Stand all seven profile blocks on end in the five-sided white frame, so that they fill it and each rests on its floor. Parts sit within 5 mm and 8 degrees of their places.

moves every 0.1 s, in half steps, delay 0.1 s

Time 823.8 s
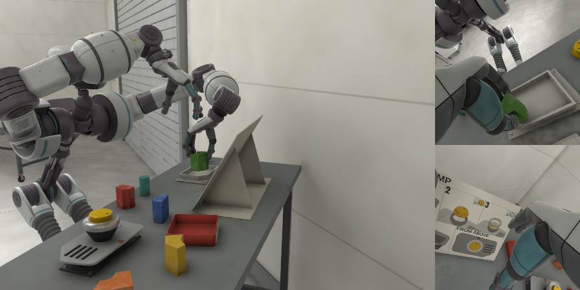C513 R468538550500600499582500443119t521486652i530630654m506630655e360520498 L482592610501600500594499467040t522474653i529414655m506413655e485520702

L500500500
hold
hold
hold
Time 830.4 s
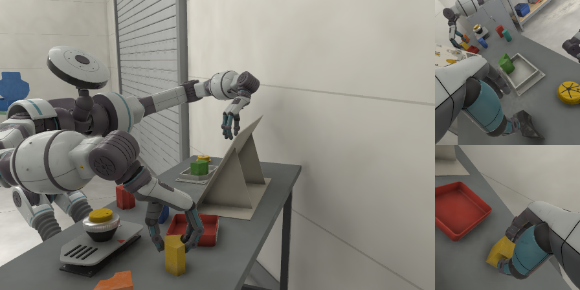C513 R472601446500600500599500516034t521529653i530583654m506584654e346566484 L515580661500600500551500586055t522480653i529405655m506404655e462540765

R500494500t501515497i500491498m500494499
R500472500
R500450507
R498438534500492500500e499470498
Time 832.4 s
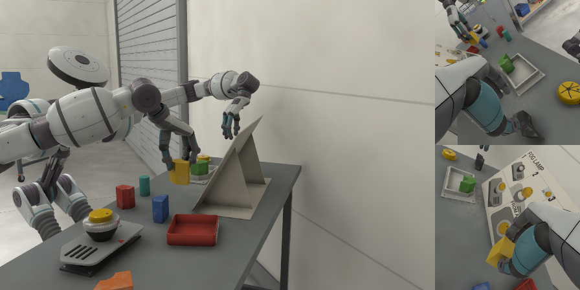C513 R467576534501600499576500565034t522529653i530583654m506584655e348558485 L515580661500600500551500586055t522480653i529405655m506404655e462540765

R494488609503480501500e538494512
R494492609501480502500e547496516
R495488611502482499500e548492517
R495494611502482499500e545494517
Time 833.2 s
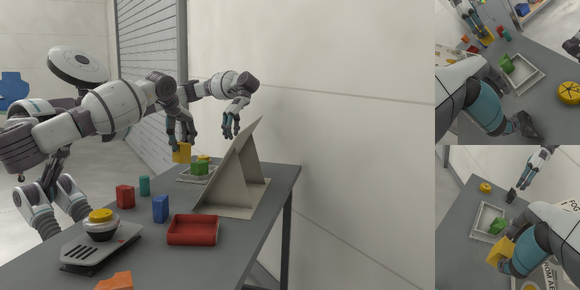C513 R465573581501600499555500584034t522529653i530583654m506584655e369555493 L515580661500600501551500586055t522480653i529405655m506404655e462540765

R494500609503480501500e560492533
R494504609503480501500e562494537
R494516605502482499500
R495544588500482500500
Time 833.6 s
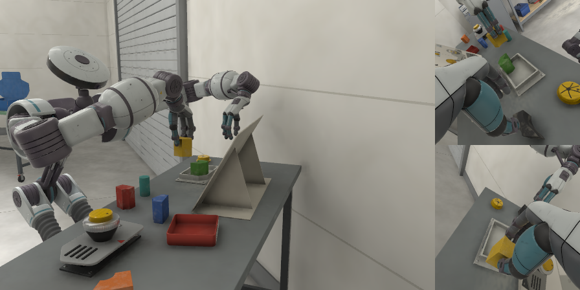C513 R463574605500600500542500591034t522529653i530583654m506584655e382554501 L515580661500600501551500586055t522480653i529405655m506404655e462540765

R496572563500482500500
R498578532502486499500e519548512
R501564509502492499500e499534498
R499536498502496499500e495520496
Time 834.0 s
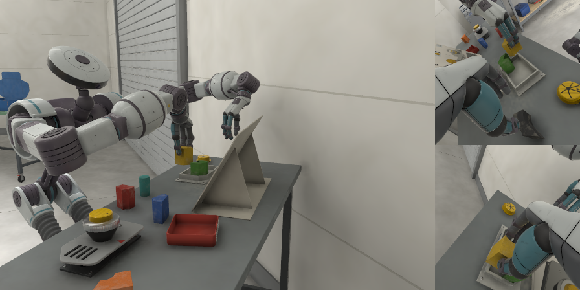C513 R463589613500600499533500595034t522529653i530583654m506584655e387562504 L515580661500600500551500586055t522480653i529405655m506404655e462540765

hold
hold
hold
hold
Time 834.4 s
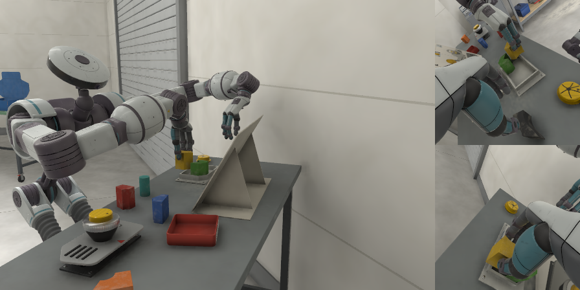C513 R463591613501600500532500595034t522529653i530583654m506584655e387563504 L515580661500600500551500586055t522480653i529405655m506404655e462540765

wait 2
R510502496
R522506494
R525510492502500499500
R525512492
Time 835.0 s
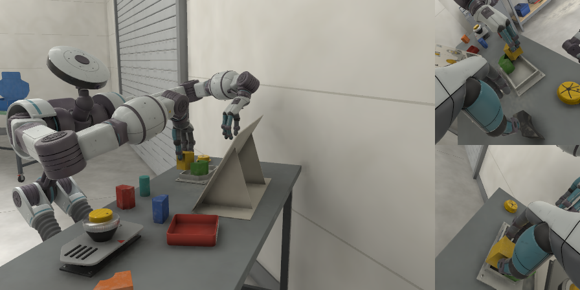C513 R466591612501600500532500595034t522529653i530583654m506584655e388565505 L515580661500600500551500586055t522480653i529405655m506404655e462540765

R517512494
R511512498
R503514501
R500516500
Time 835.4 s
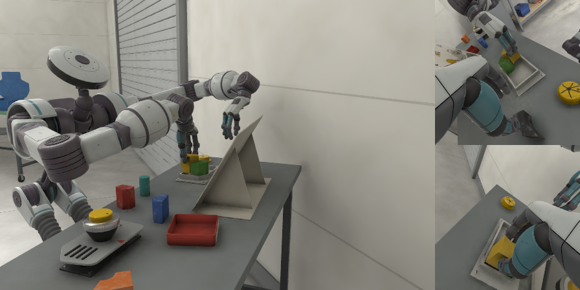C513 R469594611501600501532499595034t522529653i530583654m506584655e389567505 L515580661500600500551500586055t522480653i529405655m506404655e462540765

R500518500
R500518500
R500516500
R499512498
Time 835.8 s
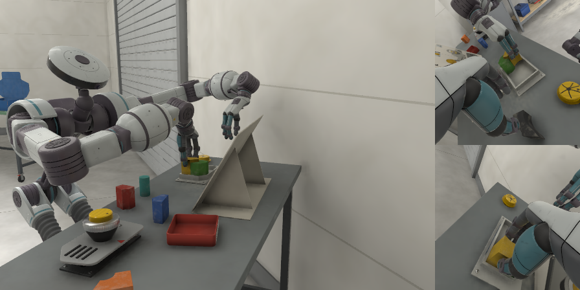C513 R469598611501600501532499595034t522529653i530583654m506584655e388569505 L515580661500600500551500586055t522480653i529405655m506404655e462540765

R499508498
R500504500
R500502500
hold
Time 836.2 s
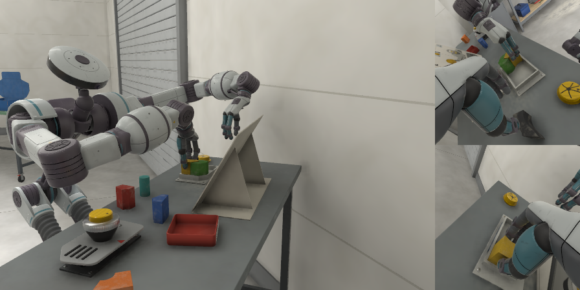C513 R469600611501600501532499595034t522529653i530583654m506584655e388570505 L515580661500600500551500586055t522480653i529405655m506404655e462540765

Rt502514497m500494497
hold
hold
R500502500t501507499i500495499m500497499 L504512502500506500500t500503500i500497500m500497500
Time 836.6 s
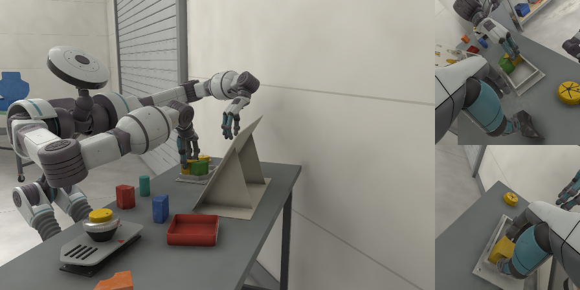C513 R469600611501600501532499595034t522529653i530583654m506584654e388570505 L515580661500600500551500586055t522480653i529405655m506404655e462540765

R500504500t499500500i500499500m500500501 L509528506499512498500t500507500i500493500m500494500
Rt499500500i500501500m500501501e500494500 L512540509499520498500t500510500i500490500m500491500
Rt500499500m500501500 L513544511500528500500t500511500i500489500m500490500
Ri500501500m500501500 L512540509500524500500t500511500i500489500m500489500
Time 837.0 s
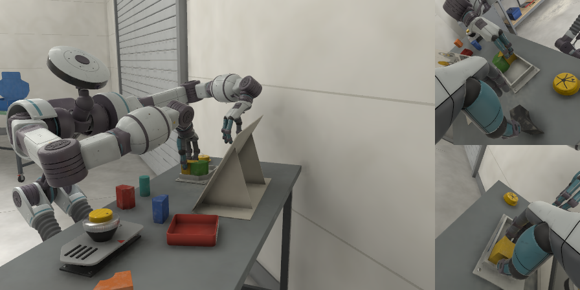C513 R469600611501600500532499595037t522527653i530584655m506585655e388569505 L517587663500600500562500578075t522489653i529394655m506394655e464540763

R500500500t500499500i500501500m500502500 L510532505500516500500t500511500i500490500m500489500
R500494500t500495500i500506500m500506500 L507518503500508500500t500508500i500493500
R500486500t500493500i500509500m500508500
R500472500t500495500i500507500
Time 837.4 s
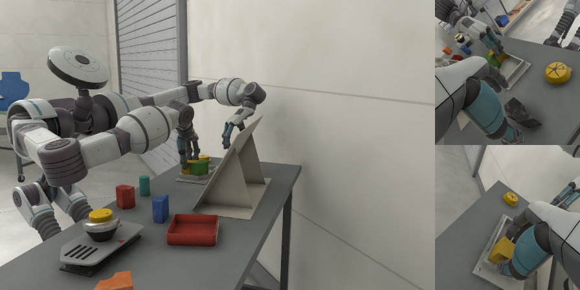C513 R469599611501600501532499595047t522523653i530590655m506591655e388569505 L519592663500600499568501573096t521501653i530384655m506384655e466540761

R498458497t500499500i500503500
R489448471t500502500
R480446444500498500500e467474476
R472458419501496502500m500499500e448484464
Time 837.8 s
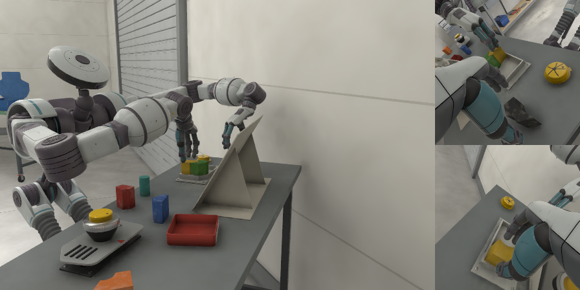C513 R467589605502600501531499595050t522523653i530593655m506594655e385564502 L519592664500600499568501573097t521501653i530384655m506384655e466540761

R466472406501494502500e438496460
R466480401e437502461
R467482400498496501500e440500467
R468482402497496502500e442500470
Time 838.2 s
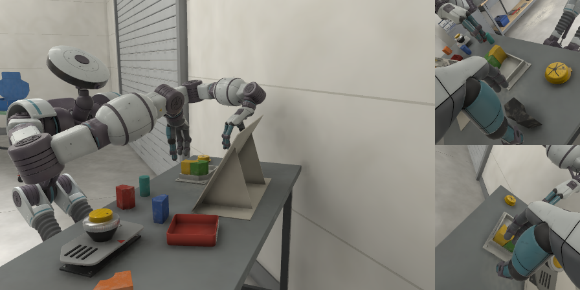C513 R460583585501600501528499596049t522523653i530593655m506593655e371564494 L518592663500600499568501573097t521501653i530384655m506384655e466540761

R466482406498496504500e444498473
R470484420499496503500e451498478
R479488438e466496486
R491496466498498501500
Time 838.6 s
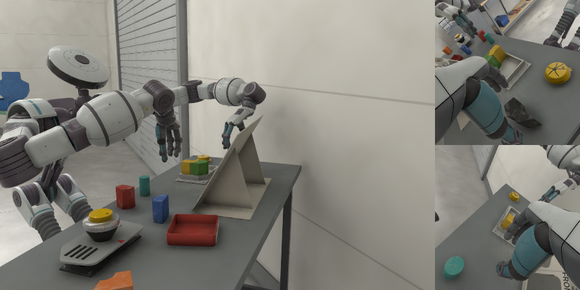C513 R453580568501600501526499597049t522523653i530593655m506593655e360564489 L518591663500600499568500573097t521501653i530384655m506384655e466540761

hold
hold
hold
hold
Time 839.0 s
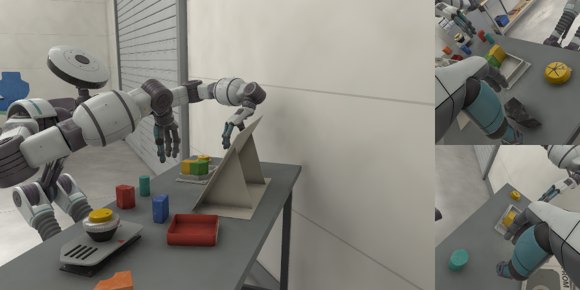C513 R453580566500600500525500597049t522523653i530593655m506593655e359564488 L519592664500600499568500573097t521501653i530384655m506384655e466540761

hold
hold
L502516499t500499500m500501500
L502530499502502499500t500495500i500504500m500504500
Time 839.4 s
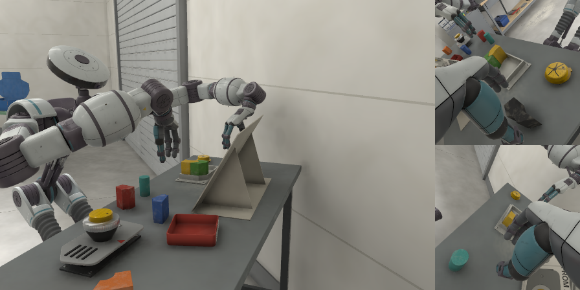C513 R453580566500600500525500597049t522523653i530593655m506593655e360564489 L519593663500600499568500573097t521501653i530384655m506384655e466540761

R500500500 L502542499t500492500i500507500m500508500
L501542497t500490500i500510500m500510500
L500536500t500489500i500510500m500511500
L500524500t500489500i500510500m500511500
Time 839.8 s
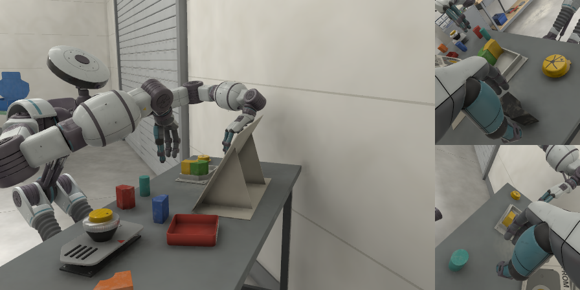C513 R453580566500600500525500597049t522523653i530593655m506593655e359564488 L519601663500600500569499573075t522490653i529394655m506395655e467542761

Lt500490500i500510500m500511500
Lt500490500i500511500m500511500
L500500500t500491500i500505500m500506500
Lt500502500m500501500
